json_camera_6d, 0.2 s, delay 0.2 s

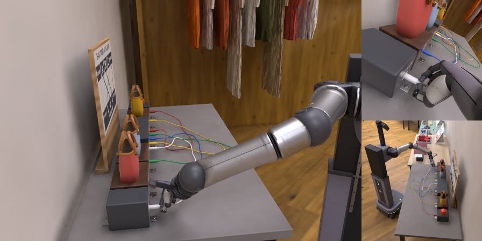R -55 248 859, -40 87 30, -4 -34 94, 0, tips 14 32 90, 16 46 91, 6 38 53, -8 36 47. Base. Camera 562, -4 -94 -35
{"arm": {"position": [-0.055, 0.248, 0.859], "rotation": [-0.916, -0.361, -0.173, -0.042, -0.343, 0.938], "gripper": 0.000, "thumb": [0.014, 0.032, 0.090], "index": [0.016, 0.046, 0.091], "middle": [0.006, 0.038, 0.053], "ring": [-0.008, 0.036, 0.047]}, "base": [0.000, 0.000, 0.000]}

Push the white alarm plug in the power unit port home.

{"arm": {"position": [-0.056, 0.248, 0.859], "rotation": [-0.916, -0.361, -0.173, -0.042, -0.343, 0.938], "gripper": 0.013, "thumb": [0.014, 0.021, 0.091], "index": [0.014, 0.057, 0.091], "middle": [0.005, 0.037, 0.061], "ring": [-0.008, 0.034, 0.056]}, "base": [0.000, 0.000, 0.000]}
